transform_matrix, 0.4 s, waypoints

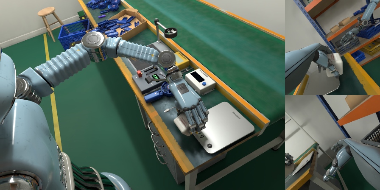R 433 -349 8, 48 85 -22, 86 -50 -4, 108, tips 16 23 126, 25 155 127, 7 155 127, -11 156 122, -28 156 103. L 591 -69 94, -11 -10 -99, -1 99 -10, 69, tips 16 -46 128, 24 -132 128, 6 -132 128, -11 -133 122, -28 -130 106. Camera 381 -378 689, 16 65 -74, 89 -41 -18
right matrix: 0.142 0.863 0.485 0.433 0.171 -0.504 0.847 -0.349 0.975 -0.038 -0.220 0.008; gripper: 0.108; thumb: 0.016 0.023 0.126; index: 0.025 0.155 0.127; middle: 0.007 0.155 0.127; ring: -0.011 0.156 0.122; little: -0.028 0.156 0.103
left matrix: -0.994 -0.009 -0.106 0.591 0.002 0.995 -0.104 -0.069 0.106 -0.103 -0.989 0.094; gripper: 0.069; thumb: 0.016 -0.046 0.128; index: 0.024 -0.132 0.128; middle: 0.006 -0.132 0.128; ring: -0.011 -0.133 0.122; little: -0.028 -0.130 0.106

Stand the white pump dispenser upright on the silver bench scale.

right matrix: 0.143 0.863 0.485 0.433 0.171 -0.504 0.847 -0.349 0.975 -0.038 -0.220 0.007
left matrix: -0.924 0.044 0.381 0.669 0.002 0.994 -0.110 -0.090 -0.383 -0.101 -0.918 0.108; gripper: 0.054; thumb: 0.017 -0.056 0.128; index: 0.024 -0.122 0.128; middle: 0.006 -0.128 0.127; ring: -0.011 -0.130 0.122; little: -0.027 -0.131 0.106
